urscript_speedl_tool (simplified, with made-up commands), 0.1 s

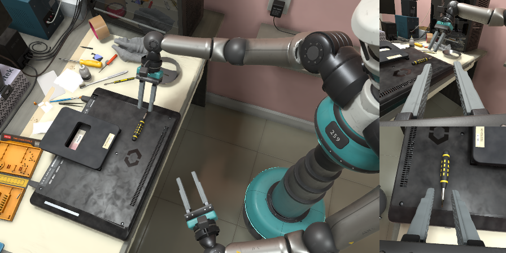R -162 997 607, -19 81 -55, -94 0 33, 28. L -13 929 317, -33 4 94, 92 -20 34, 36. Camera 1102, -1 88 47, 100 1 0

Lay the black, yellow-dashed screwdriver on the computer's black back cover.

right: speedl(in_tool([0.048, -0.003, -0.128, 0.00, 0.00, 0.00]), a=5)
right: rq_move(165)
left: speedl(in_tool([0.000, 0.000, 0.000, 0.00, 0.00, 0.00]), a=5)
left: rq_move(140)
